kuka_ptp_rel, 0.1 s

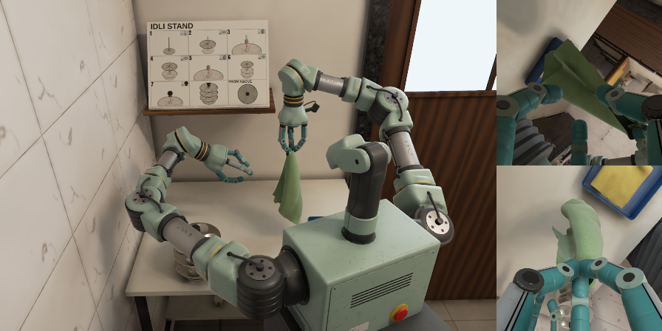R joints 122 21 -96 77 -108 129 31, 512 -108 354, -1 -1 -100, -94 35 1, 0, tips 0 -6 147, 6 3 145, -9 7 148. L joints 93 31 -81 71 -68 86 -28, 569 34 269, -14 -81 -57, 80 -43 41, 39, tips 0 27 147, 24 -14 146, -24 -14 147. Torso joints 308. Base. Camera -476 452 959, 80 -33 -51, -39 -92 -2

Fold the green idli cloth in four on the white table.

R: PTP_REL {A1 0.01, A2 -0.09, A3 0.00, A4 -0.03, A5 0.00, A6 0.02, A7 0.04}
R: GRIP(3.5)
L: PTP_REL {A1 -0.02, A2 0.08, A3 0.02, A4 0.03, A5 0.02, A6 0.02, A7 -0.05}
L: GRIP(39.6)
SET_base({forward 0.6, left 0.6, turn_left -0.84})
